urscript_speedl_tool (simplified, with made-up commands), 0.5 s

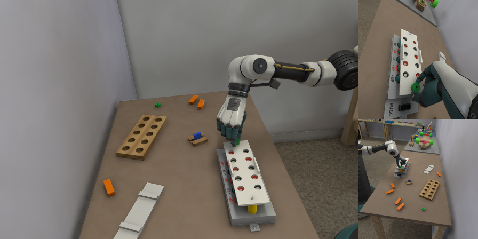R 123 571 725, 0 100 2, -47 1 -88, 11, tips 15 27 124, 15 64 126, 6 43 74, -10 40 66, -21 39 59. Base. Camera 667, -6 55 83, 99 10 0

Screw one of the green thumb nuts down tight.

speedl(in_tool([0.001, 0.000, 0.001, 0.00, 0.00, 1.06]), a=5)
rq_move(255)
set_thumb([0.010, 0.078, -0.034])
set_index([0.014, -0.066, -0.037])
set_middle([0.000, 0.000, -0.008])
set_ring([0.000, 0.000, -0.008])
set_little([0.002, 0.002, -0.008])
set_base([0.000, 0.000, 0.000])
